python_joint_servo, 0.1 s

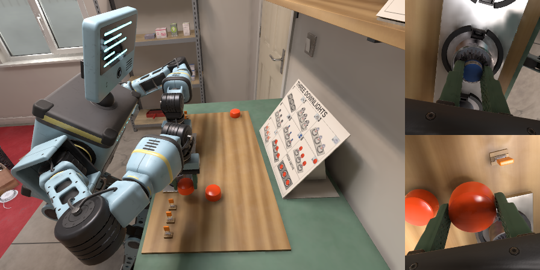R joints 143 50 -96 121 104 -91 -20, 438 -211 78, 0 -1 -100, -100 0 0, 56. L joints 143 14 -93 110 -72 85 4, 399 -2 81, -1 0 -100, -100 0 1, 22. Torso joints 288. Base. Camera 552 -724 643, -6 82 -57, 100 2 -8
right.servo_j([2.492, 0.877, -1.676, 2.114, 1.817, -1.594, -0.346])
right.gripper.move(0.056)
left.servo_j([2.498, 0.251, -1.631, 1.925, -1.260, 1.486, 0.076])
left.gripper.move(0.022)
torso.move(0.288)
base.move(0.000, 0.000, 0.000)

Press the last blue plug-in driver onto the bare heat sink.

right.servo_j([2.490, 0.876, -1.677, 2.109, 1.817, -1.594, -0.350])
right.gripper.move(0.047)
left.servo_j([2.477, 0.248, -1.649, 1.930, -1.285, 1.470, 0.079])
left.gripper.move(0.000)
